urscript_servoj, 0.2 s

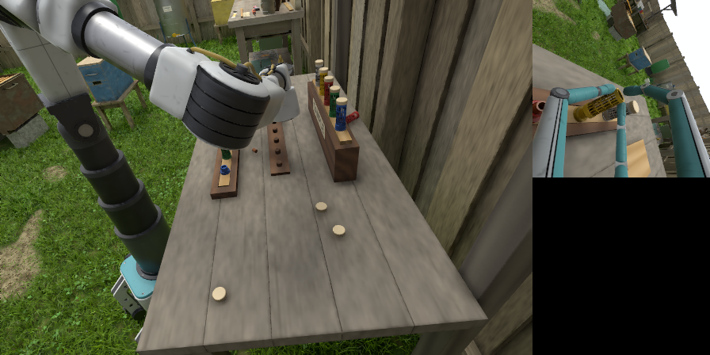R joints 30 63 -56 108 140 -52 -35, 391 -78 910, -8 96 -27, 85 21 49, 19, tips 0 -18 199, 9 5 197, -17 10 199. Torso joints 428. Base. Camera -52 -857 1316, 46 62 -63, 73 -67 -12
servoj([0.5250, 1.1019, -0.9771, 1.8813, 2.4363, -0.9142, -0.6125])
rq_move(227)
set_thumb([0.000, -0.018, 0.199])
set_index([0.009, 0.005, 0.197])
set_middle([-0.017, 0.010, 0.199])
set_torso([0.428])
set_base([0.000, 0.000, 0.0000])

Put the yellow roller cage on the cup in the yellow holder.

servoj([0.5134, 1.1072, -0.9657, 1.8527, 2.4505, -0.9412, -0.6392])
rq_move(250)
set_thumb([0.000, -0.012, 0.197])
set_index([0.009, 0.005, 0.196])
set_middle([-0.010, 0.003, 0.196])
set_base([0.000, 0.000, -0.0001])
